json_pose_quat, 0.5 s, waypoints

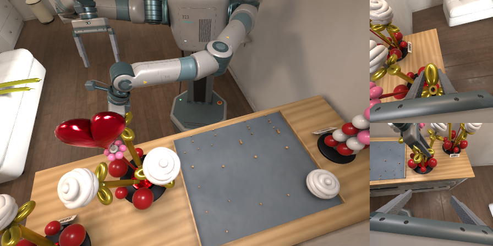R 474 -378 396, 49 9 -87, 18 -98 0, 128. L 745 -282 301, 29 -45 -84, -91 -41 -9, 42. Base. Camera 1026 101 882, -51 -13 -85, -15 99 -6
{"right": {"position": [0.474, -0.378, 0.396], "rotation": [0.025, -0.963, -0.086, -0.255], "gripper": 0.128}, "left": {"position": [0.745, -0.282, 0.301], "rotation": [0.112, 0.799, -0.533, 0.256], "gripper": 0.042}, "base": [0.000, 0.000, 0.000]}

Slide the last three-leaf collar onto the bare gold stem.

{"left": {"position": [0.747, -0.280, 0.286], "rotation": [0.061, 0.786, -0.545, 0.286], "gripper": 0.039}}
